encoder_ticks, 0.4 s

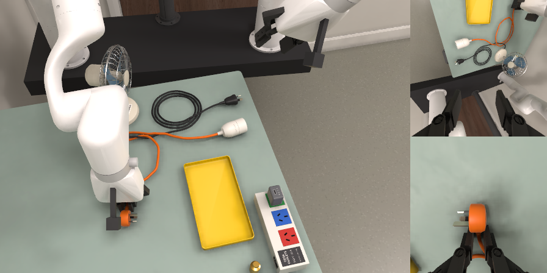R joints 37 41 -22 94 19 48 13, 636 -132 26, 2 0 -100, -9 -100 0, 17. L joints 14 -2 -16 104 28 96 1, 457 220 319, -28 -48 -83, 14 -88 46, 58. Camera 1047 13 818, -59 6 -81, 11 99 -1
2473,2510,1795,3114,2263,2595,2192,17,2212,2023,1871,3231,2365,3144,2065,58

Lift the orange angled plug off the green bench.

2473,2509,1795,3113,2262,2597,2193,0,2212,2025,1871,3228,2366,3145,2068,58
